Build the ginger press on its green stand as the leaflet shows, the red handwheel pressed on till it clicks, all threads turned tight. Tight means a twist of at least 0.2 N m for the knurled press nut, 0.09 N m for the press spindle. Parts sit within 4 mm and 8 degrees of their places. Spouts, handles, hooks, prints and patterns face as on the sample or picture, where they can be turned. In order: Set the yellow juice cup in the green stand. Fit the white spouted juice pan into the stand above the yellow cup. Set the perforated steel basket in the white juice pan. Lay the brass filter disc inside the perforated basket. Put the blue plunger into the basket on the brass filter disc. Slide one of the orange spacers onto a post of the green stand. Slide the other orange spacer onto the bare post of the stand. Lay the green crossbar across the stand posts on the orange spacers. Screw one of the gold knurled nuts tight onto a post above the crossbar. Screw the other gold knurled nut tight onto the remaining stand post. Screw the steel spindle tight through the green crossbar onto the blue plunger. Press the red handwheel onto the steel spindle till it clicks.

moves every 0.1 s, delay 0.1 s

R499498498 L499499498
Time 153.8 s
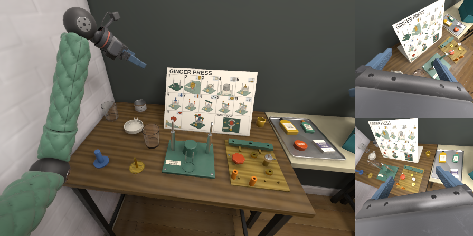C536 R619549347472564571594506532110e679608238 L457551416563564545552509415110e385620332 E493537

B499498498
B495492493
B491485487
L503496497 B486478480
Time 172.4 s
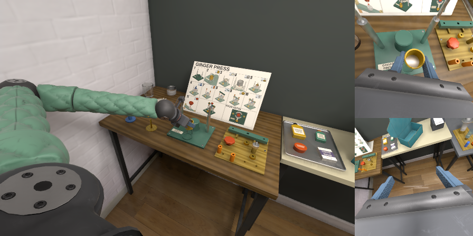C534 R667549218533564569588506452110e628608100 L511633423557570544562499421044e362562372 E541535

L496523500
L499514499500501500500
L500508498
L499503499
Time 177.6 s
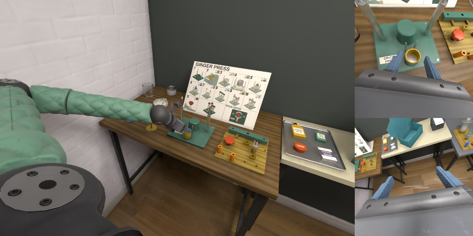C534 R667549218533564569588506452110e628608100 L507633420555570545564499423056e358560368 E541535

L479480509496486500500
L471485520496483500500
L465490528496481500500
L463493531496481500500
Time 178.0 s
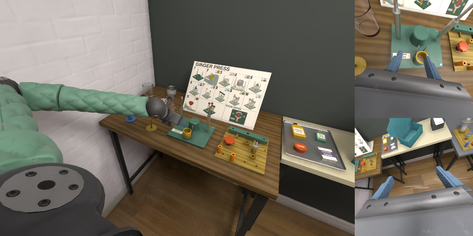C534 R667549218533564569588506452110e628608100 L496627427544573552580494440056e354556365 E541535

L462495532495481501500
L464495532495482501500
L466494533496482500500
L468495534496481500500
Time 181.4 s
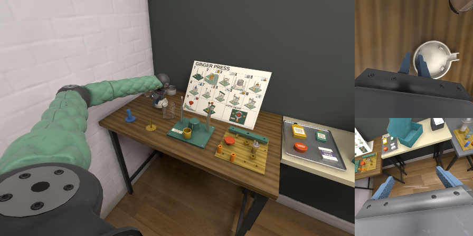C534 R667549218533564569588506452110e628608100 L456647502469591526565500576018e393575391 E541535

L500502499
hold
hold
hold
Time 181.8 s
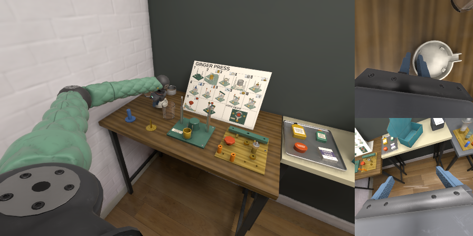C534 R667549218533564569588506452110e628608100 L456648502469591526565500576018e394576391 E541535

L499498499500500500482
hold
hold
hold
hold
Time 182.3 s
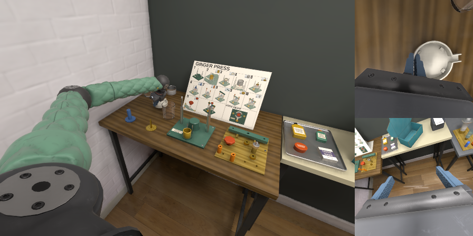C534 R667549218533564569588506452110e628608100 L455648502469591526565500576004e394576391 E541535

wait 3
L500493499
L500489499
L500488499500501500500
L501488499501504500500
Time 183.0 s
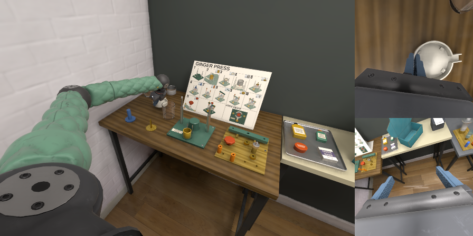C534 R667549218533564569588506452110e628608099 L455646502469591526565500576004e393575391 E541535

L501484499501508500500
L501478499501512500500
L501473500500516499500
L501471500500518499500e491488497
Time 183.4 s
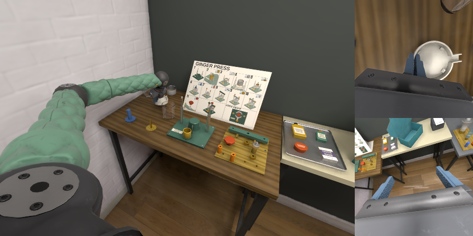C534 R667549218533564569588506452110e628608099 L456640502473591530575500566004e389572389 E541535

L501470500501519500500
L502470500501519500500
L502472499500518500500
L503470499500518500500
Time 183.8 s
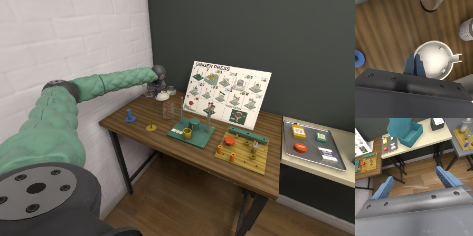C534 R667549218533564569588506452110e628609100 L457628503482591537591500542004e383567387 E541535

L504472498501518499500
L505473497501518499500
L507474495500519500500
L509475494500519500500
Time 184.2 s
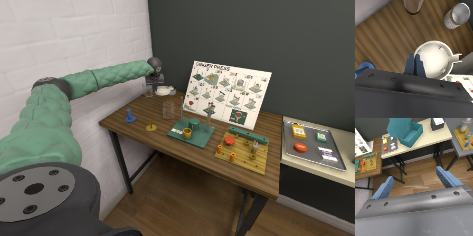C534 R667549218533564569588506452110e628608100 L459617502493591540599500516004e379564384 E541535

L510477493500518500500
L512478492500518499500
L514479490500518499500
L515480489501518500500
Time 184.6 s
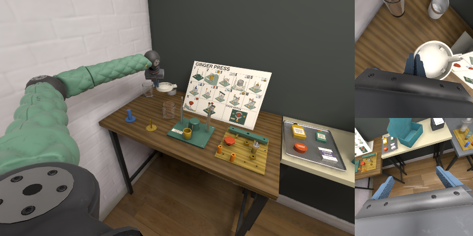C534 R667549218533564569588506452110e628608100 L463609500504591540599500488004e376562383 E541535

L516481488501519500500
L517483488500519499500
L517484487500518499500
L517486487500517500500
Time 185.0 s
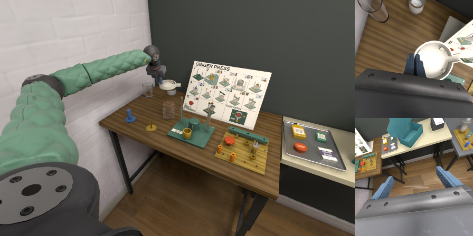C534 R667549218533564569588506452110e628608100 L471602495516591538592500461004e375561382 E541535

L515488488500514500500
L512491490500510499500
L510492492500508499500
L509493492500507500500
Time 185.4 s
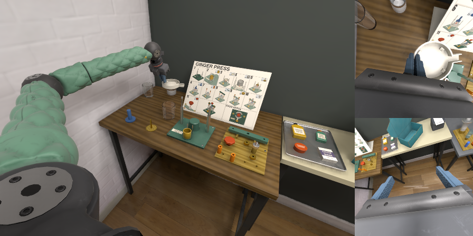C534 R667549218533564569588506452110e628608100 L476598491523591534583501444004e376561382 E541535

L509493492500508500500
L509493492500509500500
L514491489499512499500e507498505
L518490485499515499500
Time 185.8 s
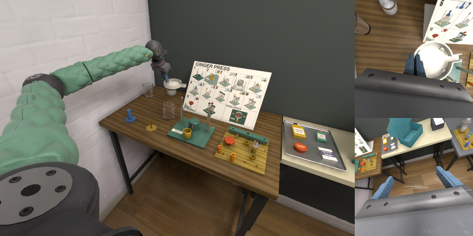C534 R667549218533564569588506452110e628608100 L481596488527591531575501433004e377560383 E541535

L520489483500517500500
L521489483500518500500
L521490483500519500500
L521491483500519499500
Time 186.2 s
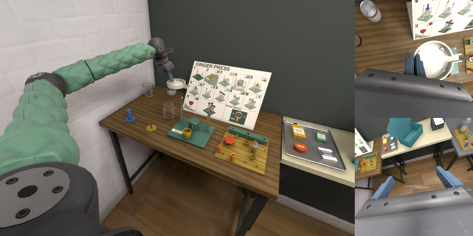C534 R667549218533564569588506452110e628608100 L490592482534591523555501416004e379560385 E541535

L520492483500518499500
L519492483500518500500
L519492484500518500500
L520492483499519500500
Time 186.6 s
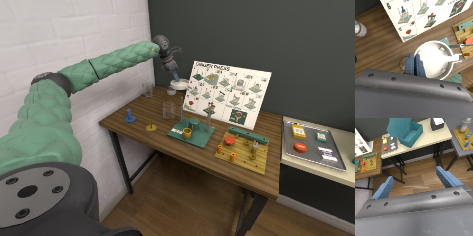C534 R667549218533564569588506452110e628608100 L498590475539591513530501404004e383561387 E541535

L519493483499519500500
L519494484500519500500
L519495484500518499500e518501510
L518495484499518500500e519500510
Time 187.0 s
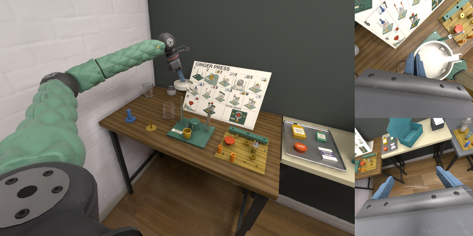C534 R667549218533564569588506452110e628608100 L507588468541591501501501400004e388562390 E541535

L517494484500518500500
L518495483500518500500
L517496484500518500500
L517497484500519500500
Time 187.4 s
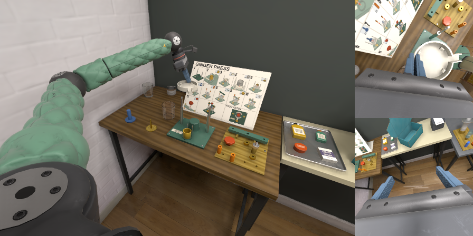C534 R667549218533564569588506452110e627609100 L515587461539591490474501403004e395563393 E541535

L516497485499518500500
L517498484499518500500
L517500484500519500500
L516504484500519500500
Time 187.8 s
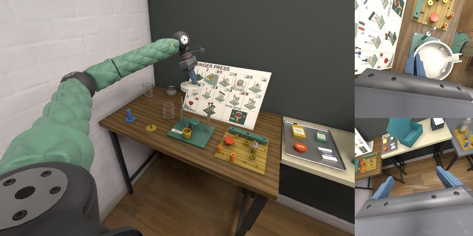C534 R667549218533564569588506452110e627609100 L522587455535591480448501414004e402564396 E541535

L516512484499518500500
L515520486499517500500
L510529490500513500500
L505535494500507500500e509511502
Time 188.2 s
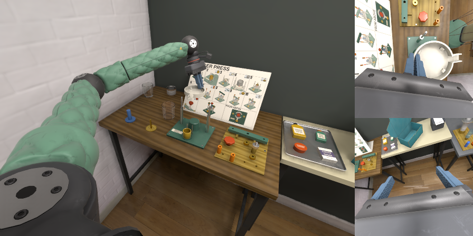C534 R667549218533564569588506452110e627609100 L529594449528591471427501431004e408568398 E541535

L501537497e505509501
L499534499500501500500
L498534499
L499533499
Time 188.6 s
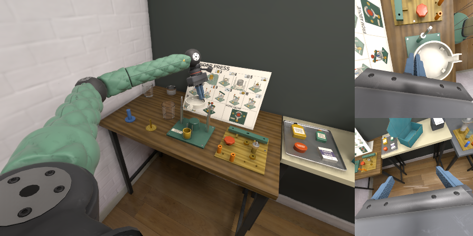C534 R667549217533564569588506452110e627608100 L530610448527591470425501434004e408572398 E541535

L499533499
L499530499
L499522500
L499515499
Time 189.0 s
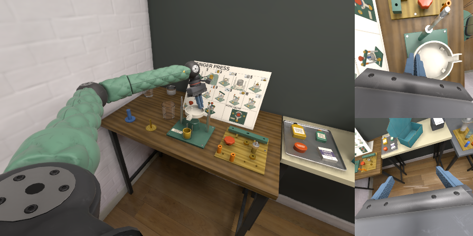C534 R667549217533564569588506452110e627608100 L530624448527591470425501434004e408576397 E541535

L499507499
L499504499
hold
hold
